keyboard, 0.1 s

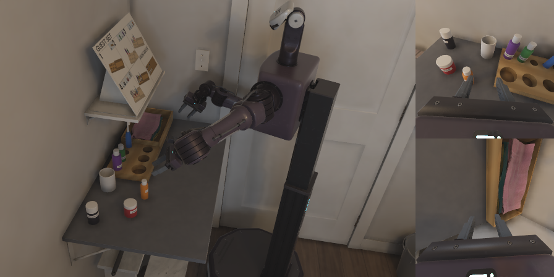R -44 1042 1710, -51 83 21, -85 -53 3, 45. L -146 1042 1252, -78 62 -6, -8 0 100, 52. Base. Camera 1160, 4 57 82, 100 -7 0

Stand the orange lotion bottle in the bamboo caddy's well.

L> d1 f6 s10 q2 z3
